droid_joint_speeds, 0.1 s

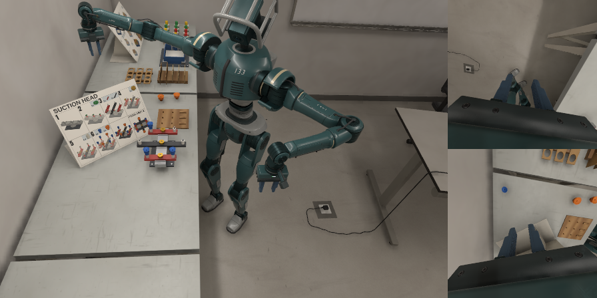R joints 92 78 -63 53 -107 112 -98, 367 -681 1193, 2 1 -100, -93 37 -1, 25. L joints 97 94 -103 123 -94 85 -104, 322 413 1042, 1 0 -100, 73 -68 1, 40. Torso joints 505. Base. Camera 990 694 1970, -55 -43 -72, -67 74 7

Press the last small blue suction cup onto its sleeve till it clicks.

[-0.27, 0.06, -0.09, 0.05, 0.07, -0.31, -0.12, 0.77, 0.00, 0.00, 0.00, 0.00, 0.00, 0.00, 0.00, 0.63, 0.000, 0.000, 0.000, 0.00]
